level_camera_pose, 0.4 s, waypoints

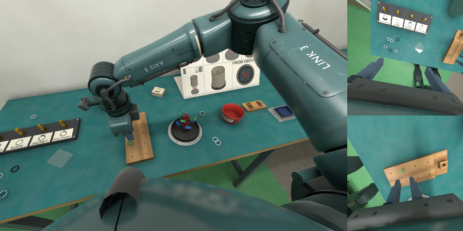R -140 393 275, 2 100 5, -20 -5 98, 24. L -457 195 172, 0 100 0, 97 0 26, 110. Base. Head -15 48. Camera 484, 0 75 66, 100 0 0
R465598319502600505480495598024 L386549293500600500597500526110 B500500500 E500500

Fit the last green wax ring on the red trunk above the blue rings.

R462604318500600499474500597024
